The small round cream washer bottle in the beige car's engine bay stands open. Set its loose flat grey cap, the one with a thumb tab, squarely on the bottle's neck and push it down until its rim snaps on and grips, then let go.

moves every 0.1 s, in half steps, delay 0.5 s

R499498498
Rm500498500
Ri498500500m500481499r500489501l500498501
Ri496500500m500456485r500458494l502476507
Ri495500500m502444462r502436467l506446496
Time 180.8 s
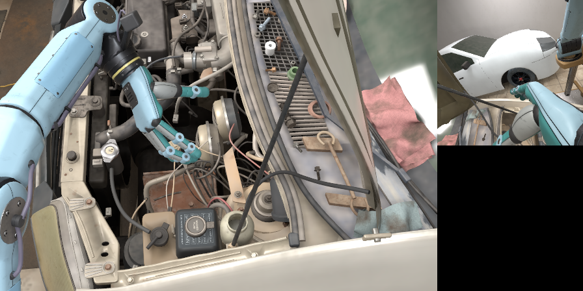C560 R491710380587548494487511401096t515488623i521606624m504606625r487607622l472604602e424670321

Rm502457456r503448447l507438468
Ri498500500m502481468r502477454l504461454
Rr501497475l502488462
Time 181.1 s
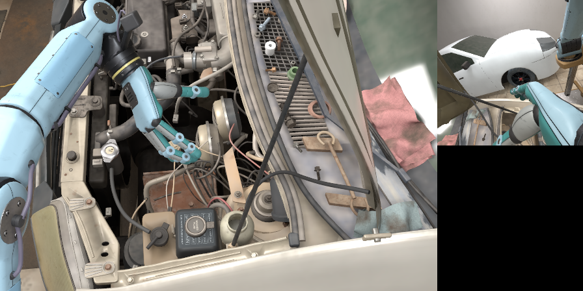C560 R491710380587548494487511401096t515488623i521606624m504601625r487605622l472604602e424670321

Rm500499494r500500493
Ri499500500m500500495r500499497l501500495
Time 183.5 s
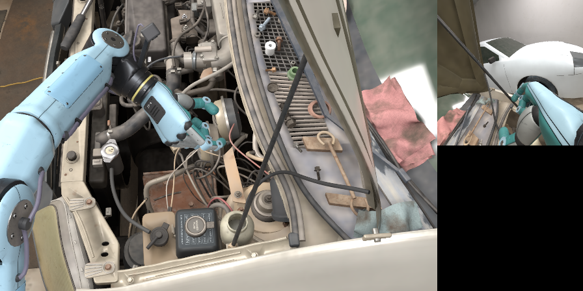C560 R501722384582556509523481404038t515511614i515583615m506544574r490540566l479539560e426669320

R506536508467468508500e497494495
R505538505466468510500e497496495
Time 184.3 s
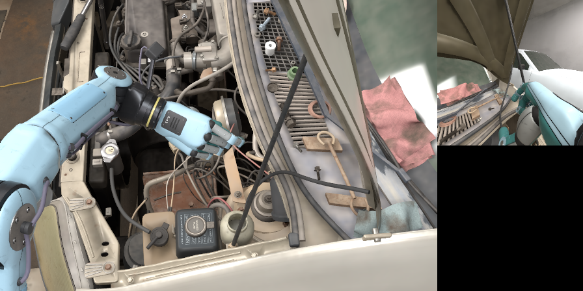C560 R505736388571569514559453435038t515511614i515583615m506544574r490540566l479539560e427668318

R490546499467468508500
R488546497465470507500
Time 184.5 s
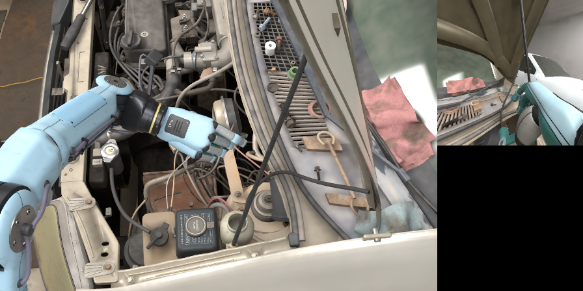C560 R505739389567573513566448446038t515511614i515583615m506544574r490540566l479539560e428667317

R487548494464470509500
R485550494464470509500
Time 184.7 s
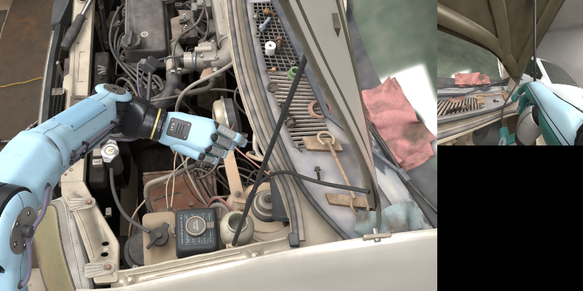C560 R505743389564576512572446458038t515511614i515583615m506544574r490540566l479539560e428667316

R485550494466468510500
R484550491466468510500
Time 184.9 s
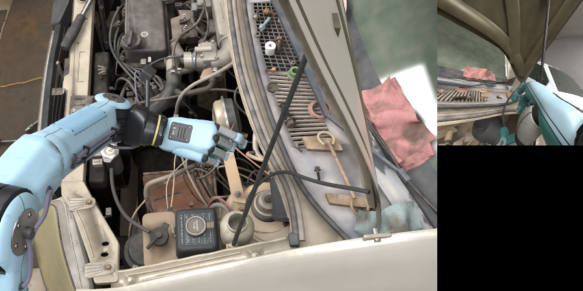C560 R504748389561578510577444471038t515511614i515583615m506544574r490540566l479539560e429667316

R482550489466468510500
R479552486467468508500
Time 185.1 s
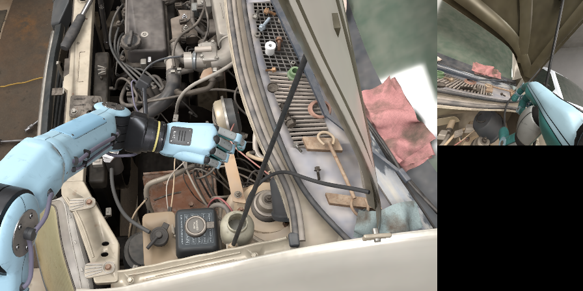C560 R503752388559581507580443484038t515511614i515583615m506544574r490540566l479539560e429667316

R479552486467468508500
R477554484467468508500
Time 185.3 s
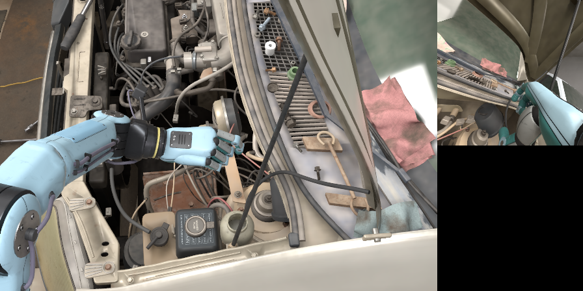C560 R502757388556583503583444497038t515511614i515583615m506544574r490540566l479539560e430666315

R478554482466468510500e500500500
R477556479466468510500
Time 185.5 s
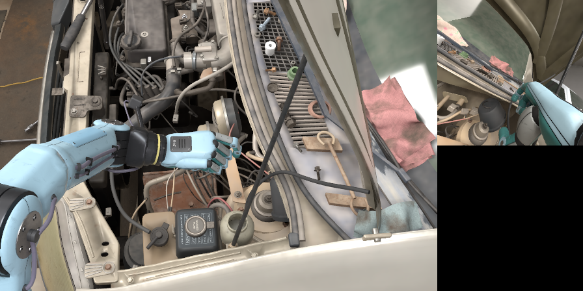C560 R500761387553585500584447511038t515511614i515583615m506544574r490540566l479539560e430666315

R475556477466468510500
R475556477467468508500
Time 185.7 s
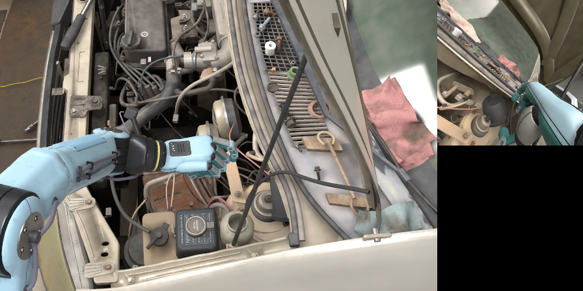C560 R498766386552585497583450524038t515511614i515583615m506544574r490540566l479539560e431666315

R476556475467466508500
R474556472467466508500
